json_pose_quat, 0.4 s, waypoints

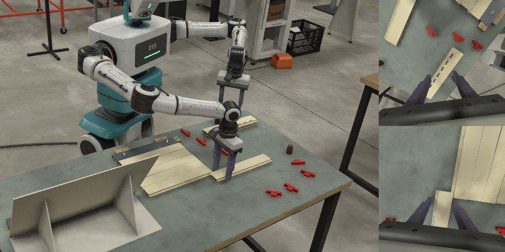R 570 -103 27, 0 0 -100, -92 38 0, 65. L 430 188 127, -3 10 -99, -95 -32 0, 68. Base. Camera 1138 -1344 1006, -44 74 -50, 84 54 8
{"right": {"position": [0.570, -0.103, 0.027], "rotation": [0.002, -0.556, 0.831, 0.001], "gripper": 0.065}, "left": {"position": [0.430, 0.188, 0.127], "rotation": [0.030, -0.811, 0.582, 0.042], "gripper": 0.068}, "base": [0.000, 0.000, 0.000]}

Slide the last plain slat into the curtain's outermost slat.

{"right": {"position": [0.597, -0.113, 0.024]}, "left": {"position": [0.430, 0.189, 0.127]}}
